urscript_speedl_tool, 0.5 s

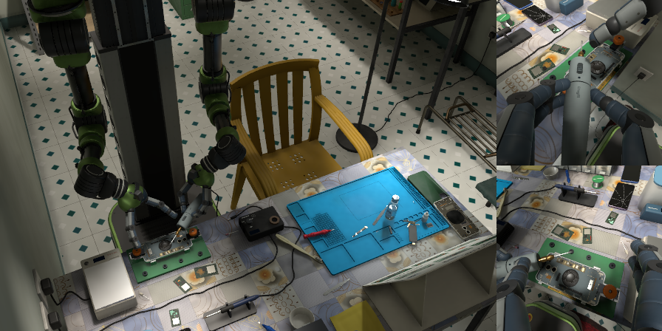R -261 1253 957, 57 67 -48, -65 0 -76, 126, tips 0 -75 145, 12 74 146, -12 74 147. L -166 1292 1058, -29 64 -72, -89 9 44, 25, tips 0 21 145, 12 -20 146, -12 -22 145. Base. Camera 1398, 1 72 70, 100 -1 0

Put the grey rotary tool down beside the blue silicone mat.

speedl(in_tool([-0.029, -0.014, -0.018, -0.14, -0.05, 0.16]), a=5) # right
rq_move(0) # right
set_thumb([0.000, 0.000, 0.000]) # right
set_index([0.000, 0.000, 0.000]) # right
set_middle([0.000, 0.000, 0.000]) # right
speedl(in_tool([-0.094, -0.140, -0.114, 0.88, -0.48, -0.53]), a=5) # left
rq_move(234) # left
set_thumb([0.000, 0.000, 0.000]) # left
set_index([0.000, 0.000, -0.002]) # left
set_middle([0.000, 0.000, 0.000]) # left
set_base([0.000, 0.000, 0.000])
